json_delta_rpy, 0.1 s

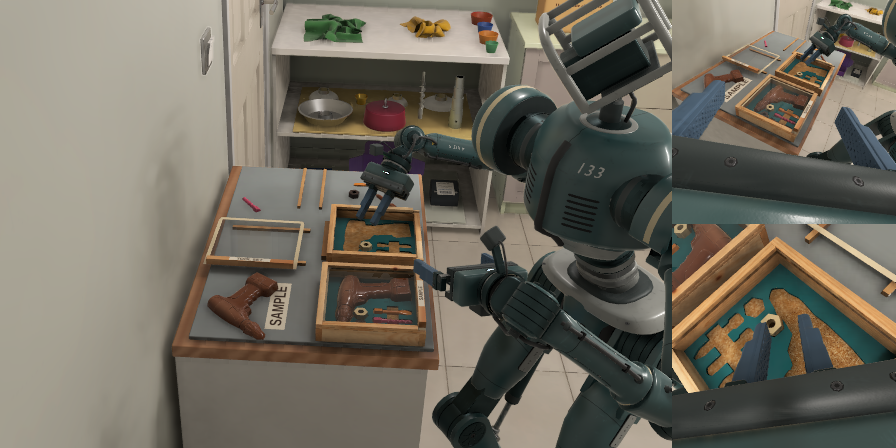R 248 -433 80, 69 29 -66, 39 -92 1, 29. L 433 97 319, -14 -96 -25, -98 17 -10, 110. Base. Camera 1155 932 1032, -44 -74 -51, -87 50 3

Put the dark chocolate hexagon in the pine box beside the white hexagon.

{"right": {"position": {"x": -13.0, "y": -19.6, "z": 1.5}, "rotation": {"roll": 0.2, "pitch": -0.4, "yaw": -3.1}}}
